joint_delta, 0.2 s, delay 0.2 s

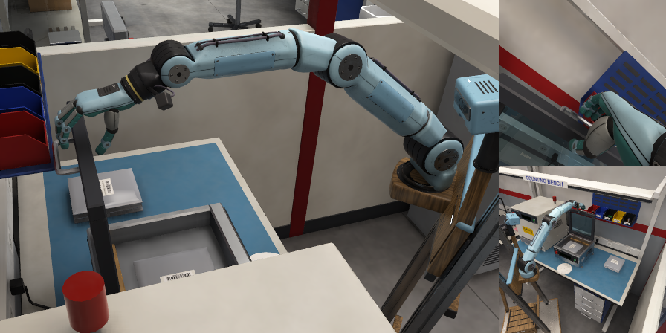R joints -40 44 10 46 -12 29 6, 813 575 1434, 28 29 -91, 65 64 40, 52, tips 15 13 125, 21 80 125, 4 80 125, -12 81 122, -28 83 109. Torso joints 803. Camera 185 1244 2016, 31 -75 -58, -91 -41 5

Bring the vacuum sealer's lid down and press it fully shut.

R500455483631495413523496t500503500i500498500m500499500r500498500l500498500
